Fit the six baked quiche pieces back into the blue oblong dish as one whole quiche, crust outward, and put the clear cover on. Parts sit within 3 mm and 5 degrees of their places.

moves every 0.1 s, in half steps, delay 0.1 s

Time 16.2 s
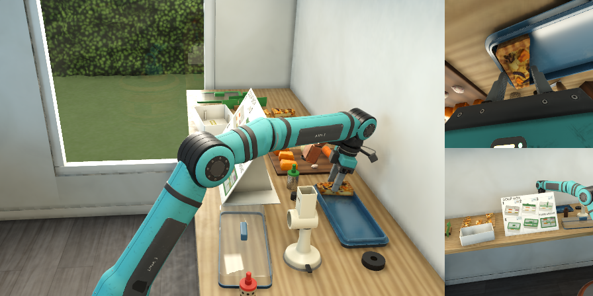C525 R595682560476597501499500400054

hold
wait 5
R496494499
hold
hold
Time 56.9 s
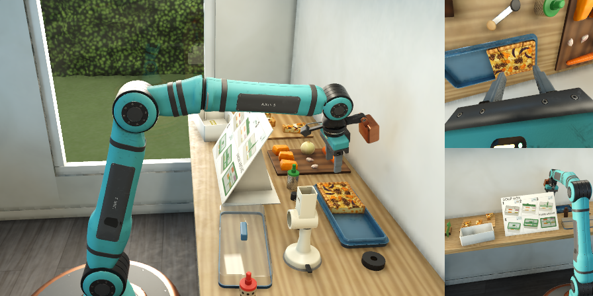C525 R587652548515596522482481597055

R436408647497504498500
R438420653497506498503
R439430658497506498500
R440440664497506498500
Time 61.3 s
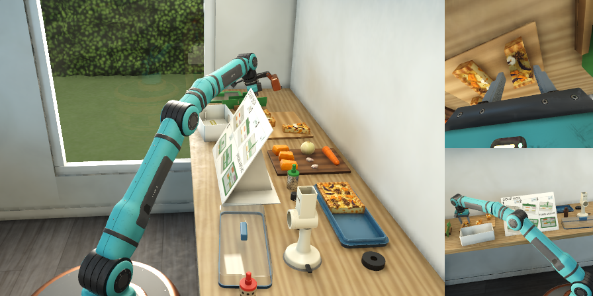C525 R544678734525597500501500600058

hold
hold
hold
hold
R497508501500500500497
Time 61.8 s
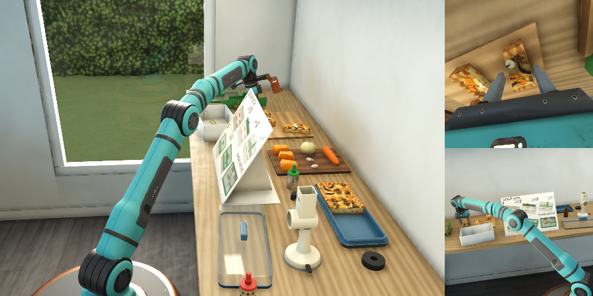C525 R544680734524597500502500600058

R497516501
R497516501500498500497
hold
R497502498498500499497
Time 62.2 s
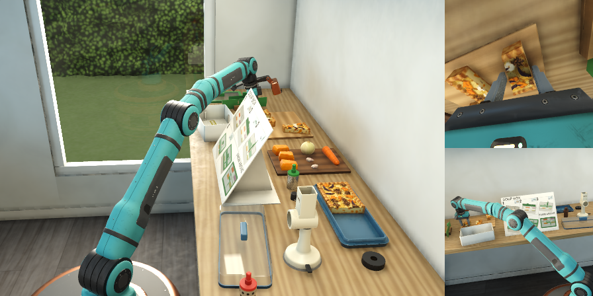C525 R544682735524597500502500600052

hold
R498498499500500500497
R497492501500500500500
R498468499500500500497
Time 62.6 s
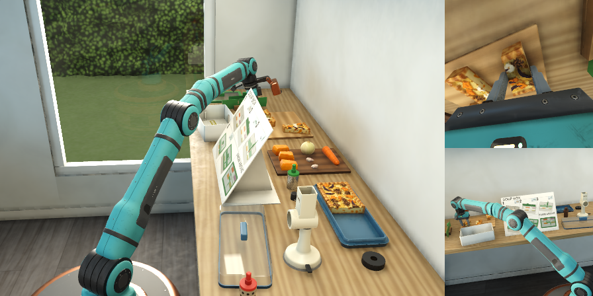C525 R544683735524597499502500600047

R499438494
R504408469
R512390438
R519384402500502500497
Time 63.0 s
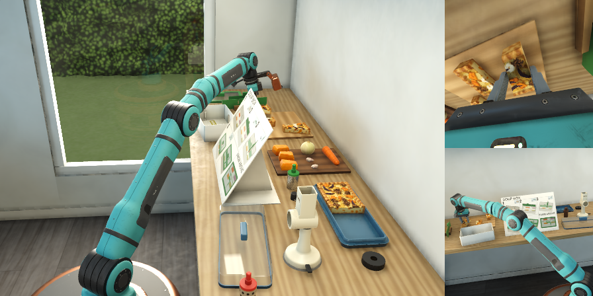C525 R545674733524597499502500600045

R525384375
R530392357
R535402346500502500500
R535412338500502500497
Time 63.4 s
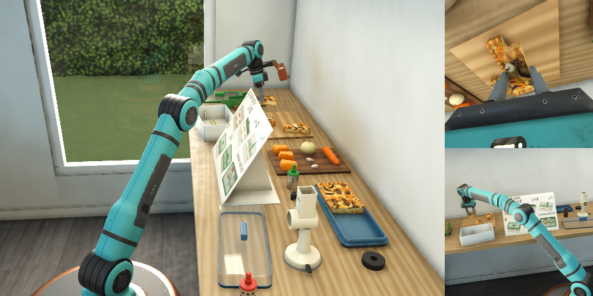C525 R549658715524597499503500600043

R537422335
R536430330
R537438328499502497500
R537444323
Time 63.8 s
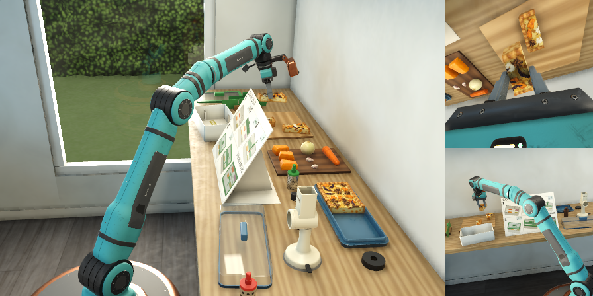C525 R555647690524597499503500600042

R537450323498504499497
R538456322
R538462322
R539468320500502500500
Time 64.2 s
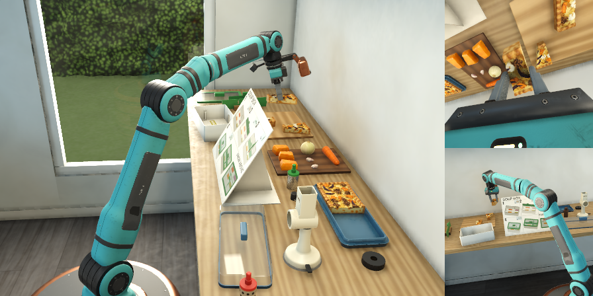C525 R562640664524597498505500600041

R539472320
R541478318
R539484317498502499500
R539490317
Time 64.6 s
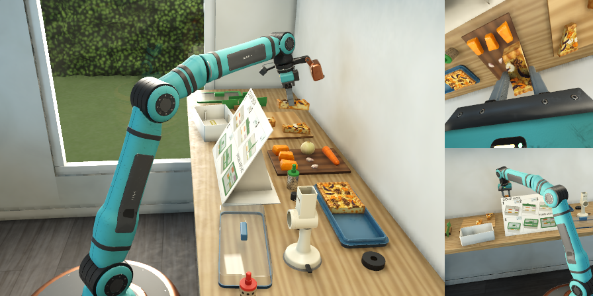C525 R569636637524597499506500600040

R539494317499504497500
R539500320
R539504320
R539512320500502500500
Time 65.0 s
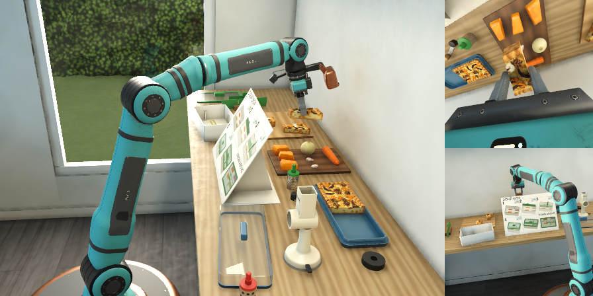C525 R576636609524597498507500600040

R541518318
R539526320500502500500
R538532322498502499500
R537540323
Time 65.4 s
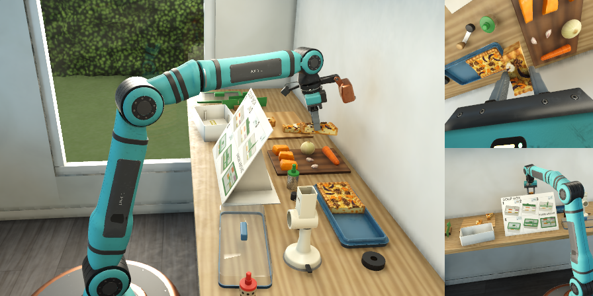C525 R583639582524597499508499600040

R538548326498502499500
R537558328498504499500
R537566331
R536578337
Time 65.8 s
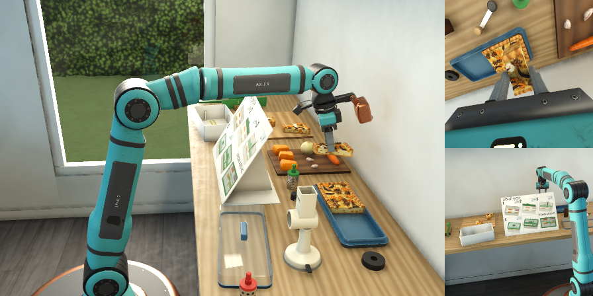C525 R589647556524597498509500600040

R534588343
R533600352500502500500
R528608363
R524602387
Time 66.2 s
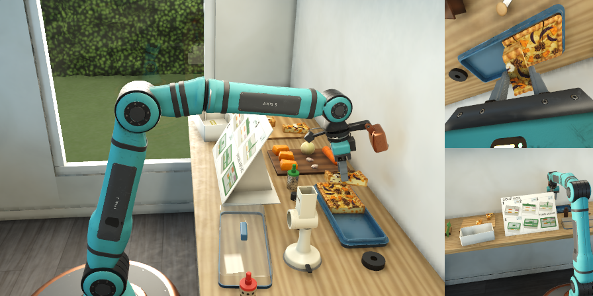C525 R595661533524597498510500599040

R517588413498502499500
R509556446
R504528472
hold
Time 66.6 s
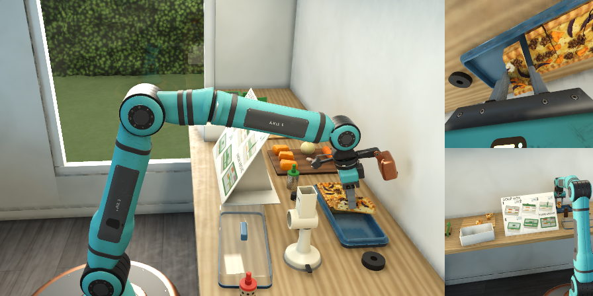C525 R598674520524597497511500599040

hold
hold
hold
R497502501
R497510501
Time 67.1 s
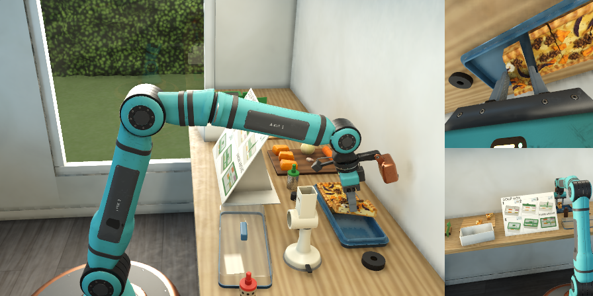C525 R599675519524597497511500599040

R497522501
R497530501
R496534499
R496534499
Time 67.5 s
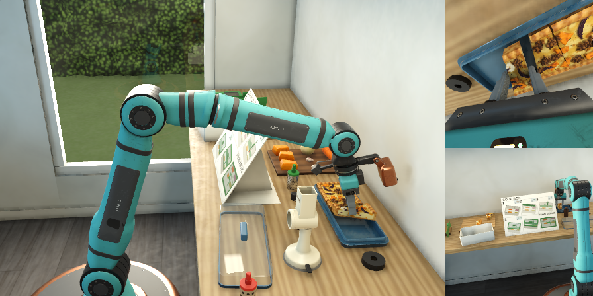C525 R599679519524597497511500599040

R497528498
R498520499
hold
R498504499500500500510
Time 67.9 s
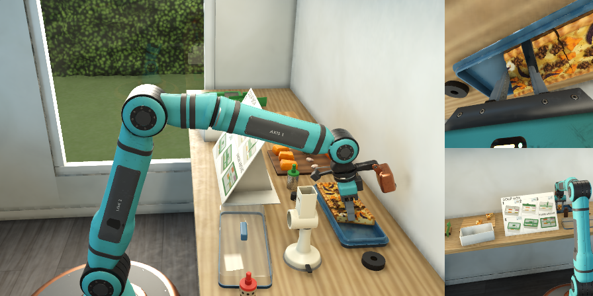C525 R599683519524597497511500599040

hold
hold
hold
R497496501503500499500
R496492499518496498500
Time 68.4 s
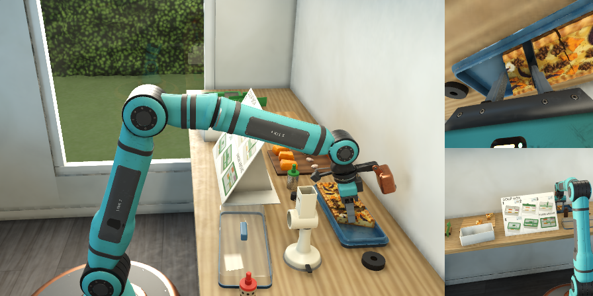C525 R599684519524597497511500599050

R496486499537492495500
R496484499545490494500
R496484502542490494500
R496488509529492495500
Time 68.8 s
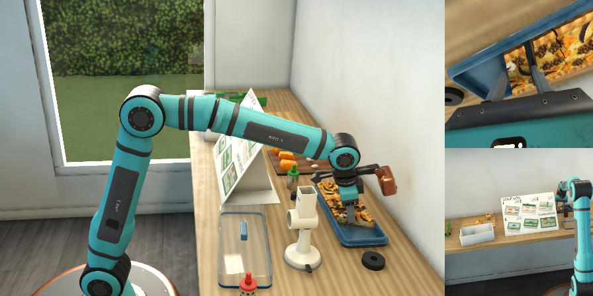C525 R598683519525596513507484598050

R495492516
R496494521
R496496521
R497496515
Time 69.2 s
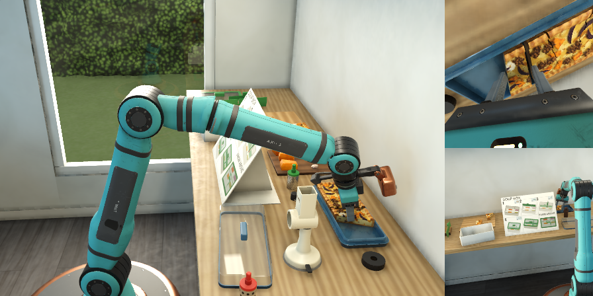C525 R598682521526594523504475597050

R498496511
hold
hold
hold
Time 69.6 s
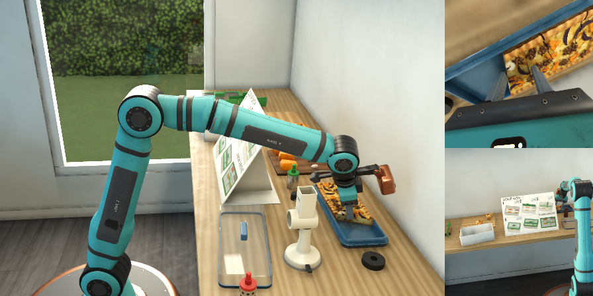C525 R598682523526594523504475597050

hold
R498474496
R492452494500496500500
R466436509498472499500
R431432531496444499500
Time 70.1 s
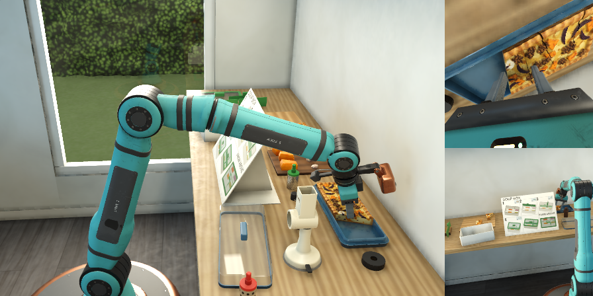C525 R598679523526594523504475597050

R412430564493416500500
R408424593492398502500
R422422614492388502500
R440422628491384499500
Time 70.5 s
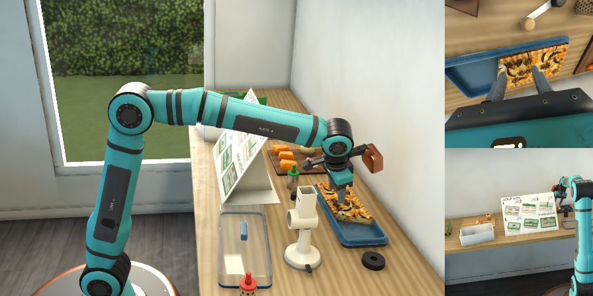C525 R587669530517594528471478593050

R462426638492382497500
R483434642493382496500
R509446643493384496500
R531462638495388497500
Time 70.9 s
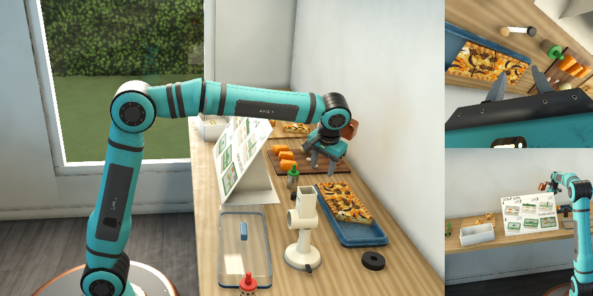C525 R580658549501596528422483561050

R544480618496402495500
R549496590498420496500
R535502556499448497500
hold
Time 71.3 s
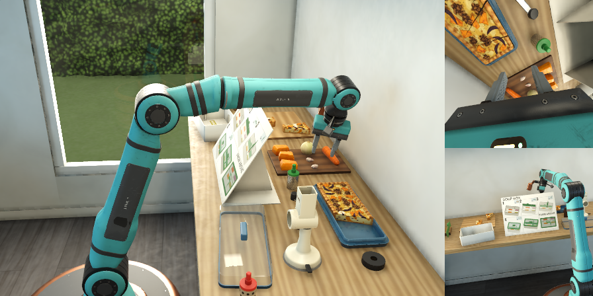C525 R585654568489597522402486512050

hold
hold
R500498500
hold
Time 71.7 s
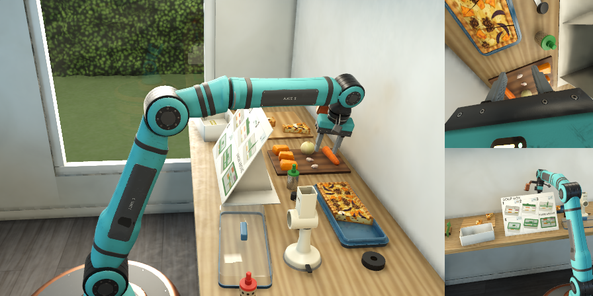C525 R588655572487597521401487500050

hold
hold
B499502500
B495507500
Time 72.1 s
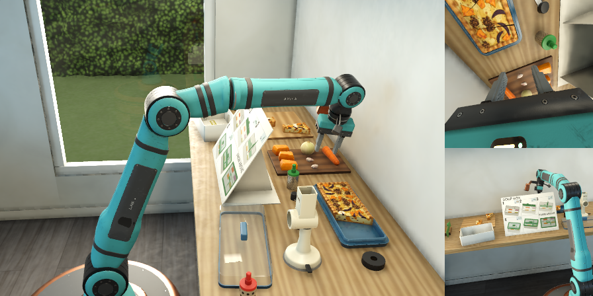C525 R588655572487597521401487500050

B490515499
B484524499
B479533499
B473540500
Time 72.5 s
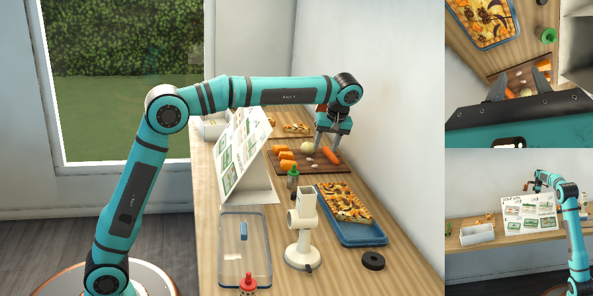C525 R588655578487597521401487501050

B469546499
B466552499
B463556499
B461560499
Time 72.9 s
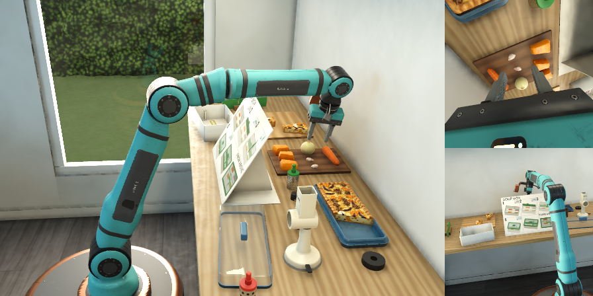C525 R586655599487597521401487501050

B459561499
B459563499
B459562499
B460560499
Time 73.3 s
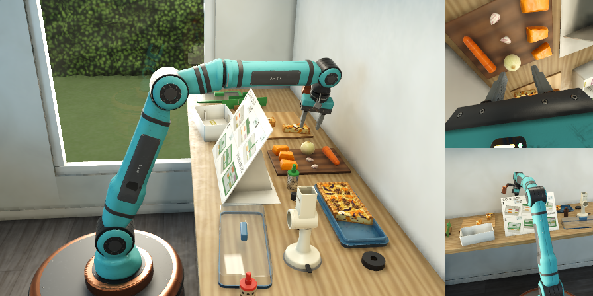C525 R584655627487597521401487501050

B462557499
B465553499
B469549499
B472542499
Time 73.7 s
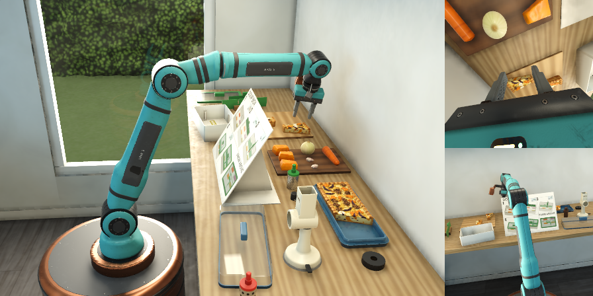C525 R582655655487597521401487501050

B477535500
B482527500
B487520500
B493511499
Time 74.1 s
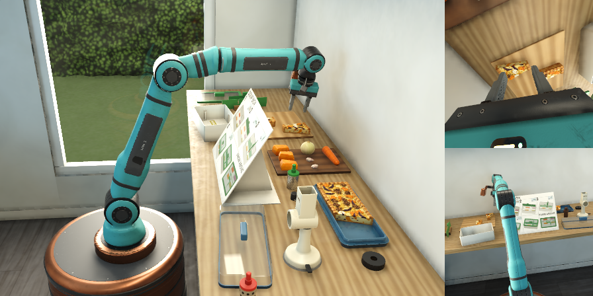C525 R580655672487597521401487502050

hold
hold
hold
hold
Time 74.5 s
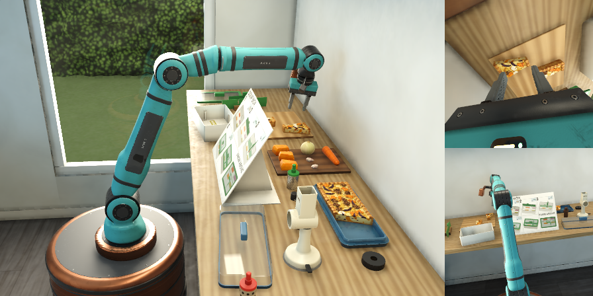C525 R580655675487597521401487502050

hold
hold
hold
R498488506499478497503
R500482514501454496509
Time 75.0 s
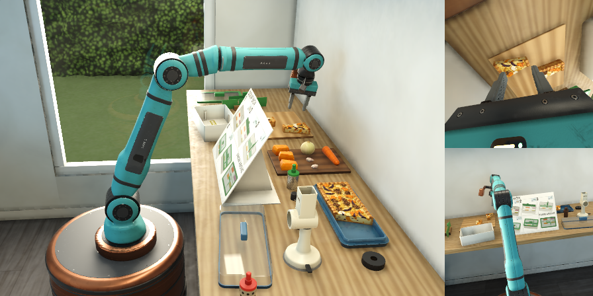C525 R580655675487597521401487502050

R502486530500424493500
R506500542500402493506
R507518548501388491500
R508534546501380491500
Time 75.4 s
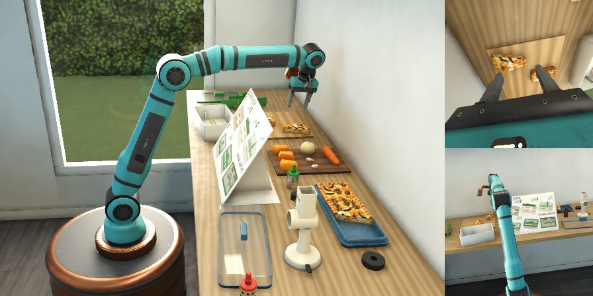C525 R581653678485597517405490472065

R507546540504378491500
R506552535506378492500
R505558529507378493500
R503558524507382493500
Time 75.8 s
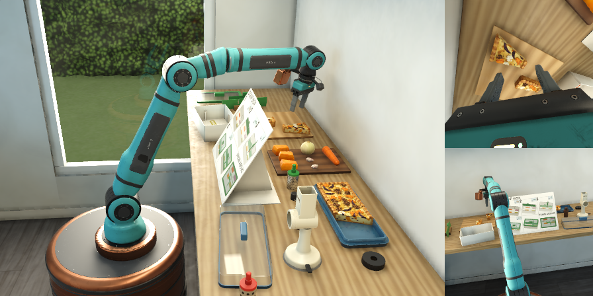C525 R582660685482598507440495421065

R502552518506396494500
R501544513505414496500
R500552507504444498500
R499560502
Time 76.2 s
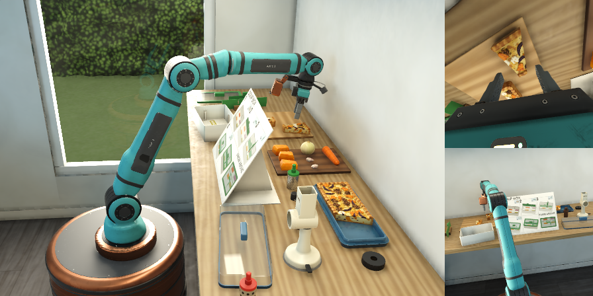C525 R583668688483598500492499400065

R498550499
R497530498500496500500
R497510501
hold
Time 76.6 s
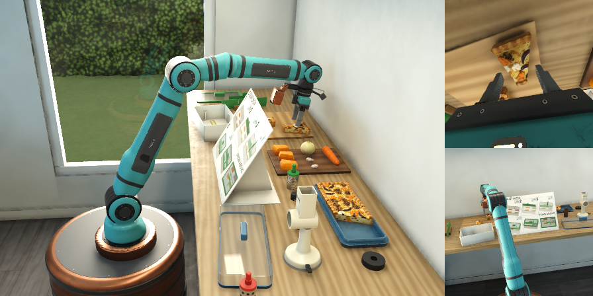C525 R583676689483599499506500400065

hold
hold
R497510501500502500500
R496522502
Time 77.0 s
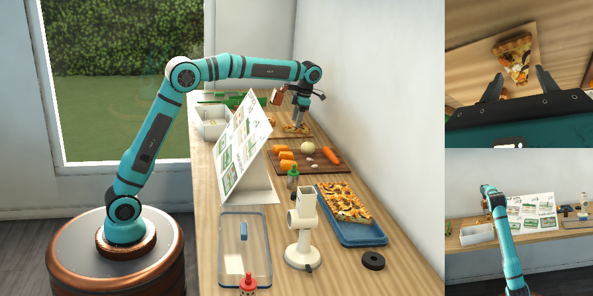C525 R583677689483599499506500400065

R498524503
R499514502500502500500
hold
hold
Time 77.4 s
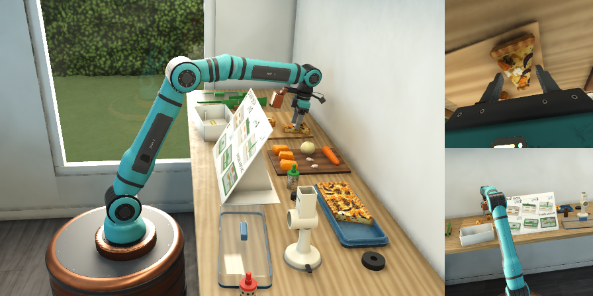C525 R583680689483598499505500400065

hold
R496506499500500500497
R496514499
R496514499501500498497
R497508501
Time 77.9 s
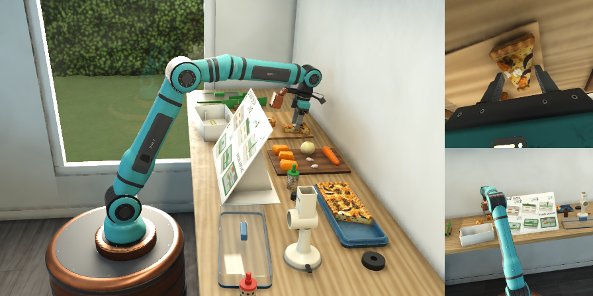C525 R583681689483598499505500400062

R497500501501500498497
R497498501500500500500
R497498501500500500497
hold
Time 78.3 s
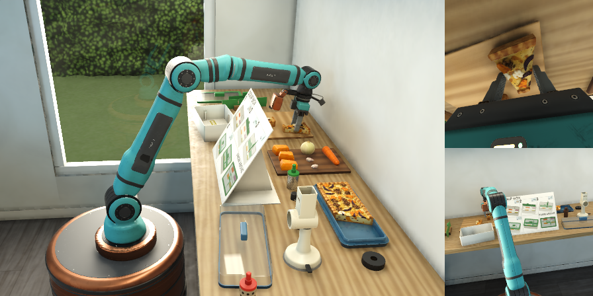C525 R583683689483599500505500400056

R498498499500500500497
hold
hold
R498498499500500500497
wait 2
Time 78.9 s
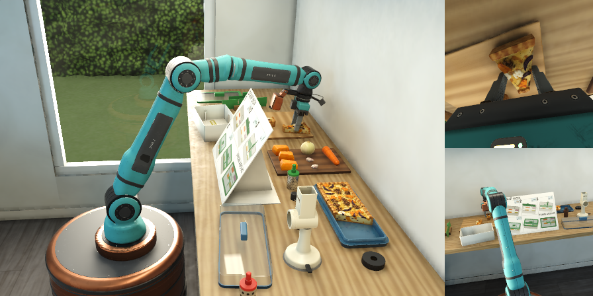C525 R583683689483598499505500400051

R498468499500500500497
R495438497500504500500
R478406483500528500500
R458388465500556500500
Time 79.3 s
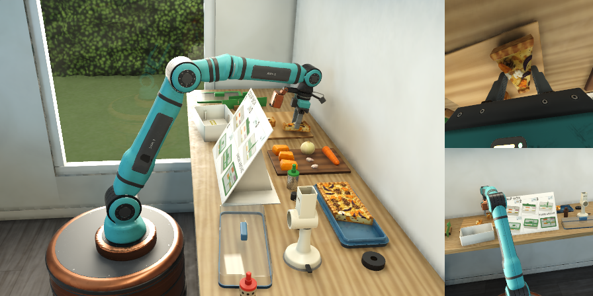C525 R583678689482598500504500400049

R448382437500584500497
R448382411501600498500
R463396385500610500500
R481412365500612500500
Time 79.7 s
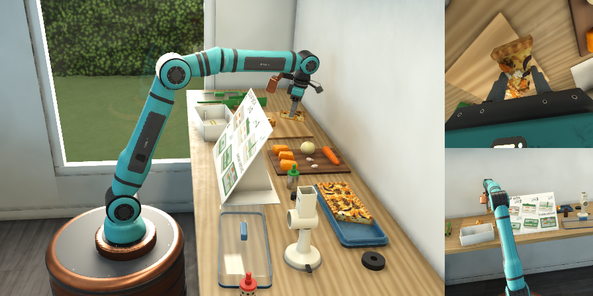C525 R577661680484599506463500407048

R509436352500614500500
R534458347500614500500
R560482350500612500497
R580502364500610500500
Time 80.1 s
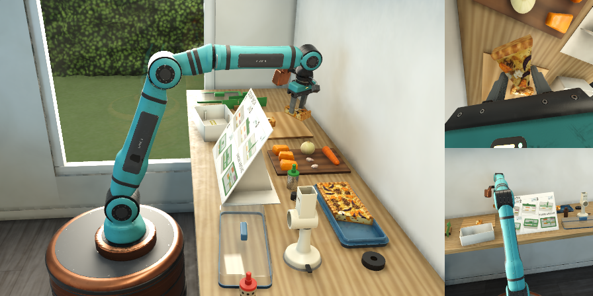C525 R578652658490598514417500444047

R589514391500596500500
R583518421498578499500
R559512455498552499500
R533506479
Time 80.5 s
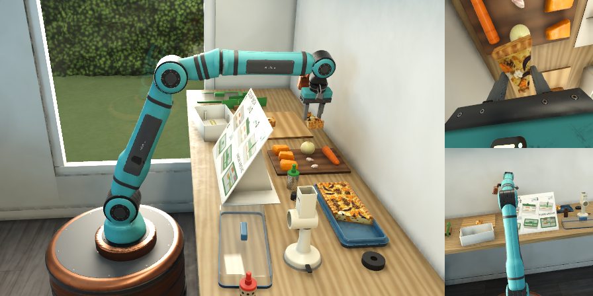C525 R592654642498598518400499490046

hold
hold
hold
R498498499
hold
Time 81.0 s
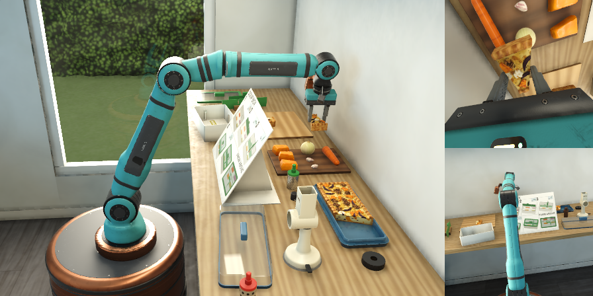C525 R595655640500599517400500499046

hold
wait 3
B501498500
B505492500
R496496499 B511483500
